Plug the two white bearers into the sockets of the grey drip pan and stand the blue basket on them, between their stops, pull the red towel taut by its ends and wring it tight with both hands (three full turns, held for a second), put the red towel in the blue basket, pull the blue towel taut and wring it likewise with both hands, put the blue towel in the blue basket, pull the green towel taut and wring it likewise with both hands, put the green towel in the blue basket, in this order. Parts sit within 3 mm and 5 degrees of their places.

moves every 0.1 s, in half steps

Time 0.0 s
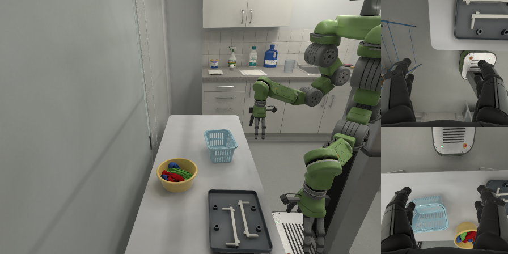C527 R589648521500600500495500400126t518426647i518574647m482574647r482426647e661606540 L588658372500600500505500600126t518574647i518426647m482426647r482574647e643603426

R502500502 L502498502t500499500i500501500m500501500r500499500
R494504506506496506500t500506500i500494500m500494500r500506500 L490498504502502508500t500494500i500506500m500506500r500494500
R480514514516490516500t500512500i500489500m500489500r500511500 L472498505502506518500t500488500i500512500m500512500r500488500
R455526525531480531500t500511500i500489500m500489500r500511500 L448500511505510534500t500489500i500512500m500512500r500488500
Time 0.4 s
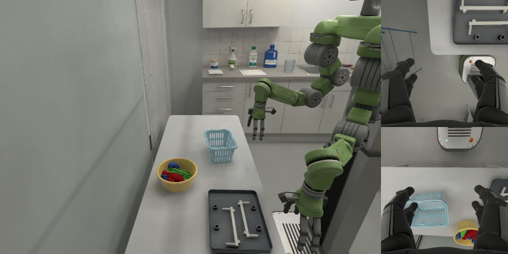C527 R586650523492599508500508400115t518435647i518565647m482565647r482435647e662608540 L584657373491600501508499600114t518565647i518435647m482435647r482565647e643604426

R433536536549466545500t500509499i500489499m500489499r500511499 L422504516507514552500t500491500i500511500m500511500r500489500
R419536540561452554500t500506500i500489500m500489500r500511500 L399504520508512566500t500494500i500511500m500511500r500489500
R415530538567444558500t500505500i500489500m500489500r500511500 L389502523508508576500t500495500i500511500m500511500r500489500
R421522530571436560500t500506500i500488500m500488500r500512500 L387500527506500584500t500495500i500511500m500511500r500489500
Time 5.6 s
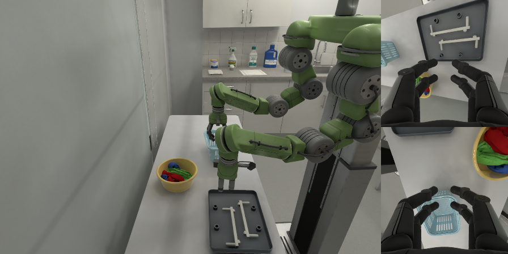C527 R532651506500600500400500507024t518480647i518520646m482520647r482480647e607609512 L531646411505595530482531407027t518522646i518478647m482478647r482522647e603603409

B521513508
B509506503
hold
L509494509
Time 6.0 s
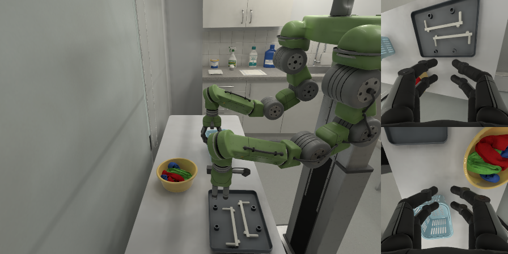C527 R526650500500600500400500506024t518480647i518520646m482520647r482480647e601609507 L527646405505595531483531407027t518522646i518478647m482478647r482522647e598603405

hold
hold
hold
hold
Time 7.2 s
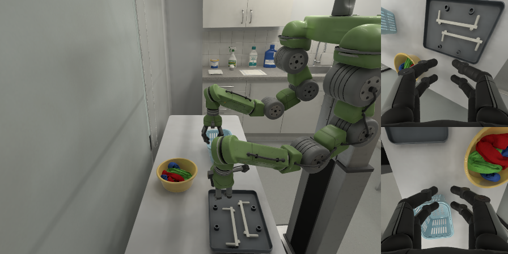C527 R526651501500600500400500506024t518480647i518520646m482520647r482480647e600609507 L525648407498592540521539410027t518522646i518478647m482478647r482522647e598610404

R499518464492510497500 L489540492500524544500
R501532436491514495500 L490544484482562556500
R500546413489516492500 L491542479466582554500
R500554397487514490500 L491540477455590546500
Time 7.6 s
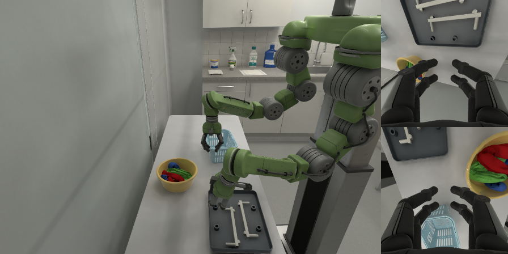C527 R526656490503600495401504513024t518480647i518520647m482520647r482480647e598610506 L522656405481591537483534408027t518522646i518478647m482478647r482522647e605619405

R506558388489510490500 L491536475454594542500
R512558385491504493500e481522475 L493530477455596536500e512502504
R520558384493500495500 L497526481457598532500e513494506
R530556387496496497500 L498522486460602527500e508494503
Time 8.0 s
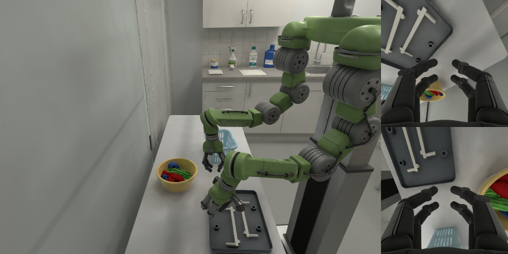C527 R528670463510599488402513518024t518480647i518520647m482520647r482480647e593613500 L520665399474594521416489446027t518522646i518478647m482478647r482522647e609619407

R538554388498494500500 L498518488464604523500
R546556389500492502500 L499516490467604520500
R548554392501488504500 L499512490471604518500
R549554398507486509500 L503508492478602513500
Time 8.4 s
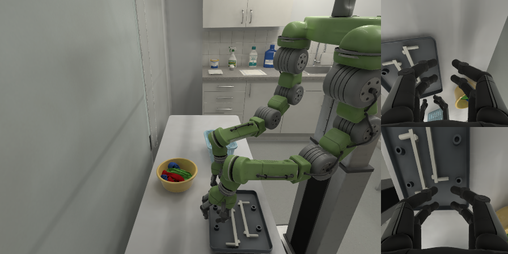C527 R535681443511599490402512513024t518480647i518520647m482520647r482480647e592616492 L519668397474595518405472514027t518522646i518478647m482478647r482522647e608618407

R545552407510488514500 L507502495482598510500
R534546434510490516500 L512492498489594507500
R522538461508492515500 L516480498495592503500
R512522486505496511500 L520464499502588500500
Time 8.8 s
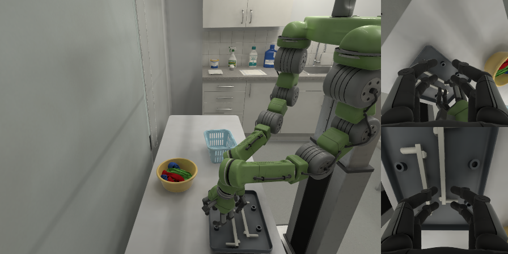C527 R543691426503600498400503505024t518480647i518520647m482520647r482480647e592617484 L521668395483596524440471575027t518522646i518478647m482478647r482522647e604615405

L522448501504586501500
R502498502 L522434499504580501500
R500498502500500500500 L523430497504572503500
L519440497502556502500
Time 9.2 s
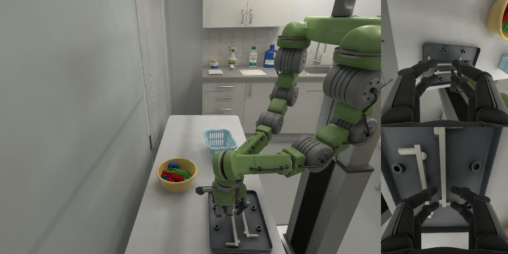C527 R543693425500600500400500505024t518480647i518520647m482520647r482480647e593618483 L526655395500595532500468595027t518522646i518478647m482478647r482522647e598605402

Re498502498 L514456498498538502500e490442499
L510476501498520500500
hold
L502498502
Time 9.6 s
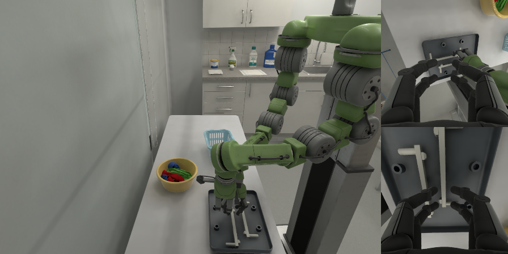C527 R543693425500600500400500505024t518480647i518520647m482520647r482480647e593618483 L528649394505595531517469594027t518522646i518478647m482478647r482522647e597597402

hold
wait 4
R502498502
hold
hold
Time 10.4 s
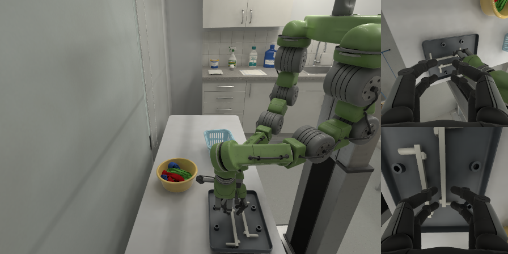C527 R543693425500600500400500504024t518480647i518520647m482520647r482480647e593618483 L528649394506595531517469594027t518522646i518478647m482478647r482522647e597597402

R504516503
R504534501
R504538501
R502532498498502500500
